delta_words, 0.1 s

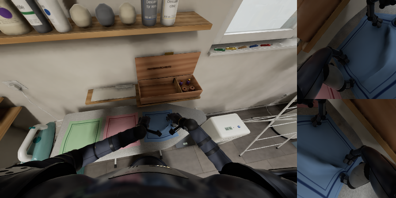R 166 709 287, -1 100 2, -43 -2 90, 30, tips 16 30 123, 23 74 125, 6 75 124, -10 40 63, -21 40 56. L -12 708 263, 0 100 1, -19 1 -98, 45, tips 15 -19 124, 23 -78 125, 6 -79 124, -10 -40 63, -21 -39 57. Base. Head 0 54. Camera 1602, 0 81 58, 100 0 0

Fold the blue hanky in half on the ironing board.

R right 1 down 2 tipaway 0 open 30t499479502i501511501m500509501r499500502l500500503 L down 2 away 1 tipaway 0 open 18t500513501i501495500m500494501r500500502l500500503 B500500500
